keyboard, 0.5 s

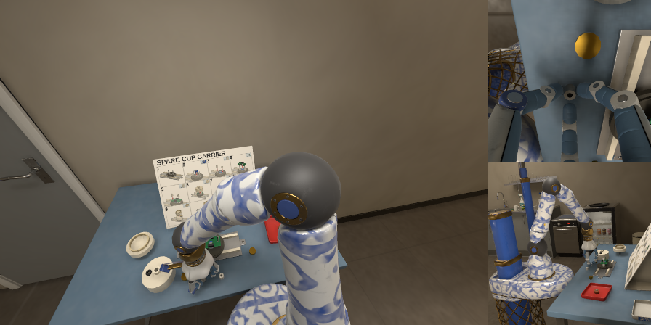R -138 654 229, 0 100 0, 31 0 95, 21, tips 0 -18 147, 16 9 147, -16 10 146. Base. Camera 679, 0 60 80, 100 0 0

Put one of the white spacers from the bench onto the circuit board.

> f6 x21 thumb 0 3 0 index -1 -1 0 middle 2 -1 0
